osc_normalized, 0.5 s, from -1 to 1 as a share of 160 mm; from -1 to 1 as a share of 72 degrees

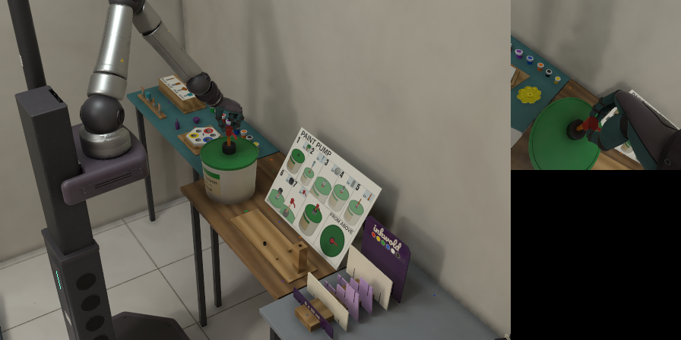R 537 117 272, -1 0 -100, 100 -5 -1, 21, tips 15 28 124, 24 64 125, 5 63 125, -10 43 56, -22 42 51. Base. Camera -455 -1517 1439, 46 68 -58, 83 -56 0

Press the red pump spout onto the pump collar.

[0.002, -0.003, 0.224, 0.000, 0.000, 0.000, 0.86, 0.000, 0.000, 0.000, 0.000, 0.000, 0.000, 0.000, 0.000, 0.000, 0.000, 0.000, 0.000, 0.000, 0.000, 0.000, 0.000, 0.000, 0.000]
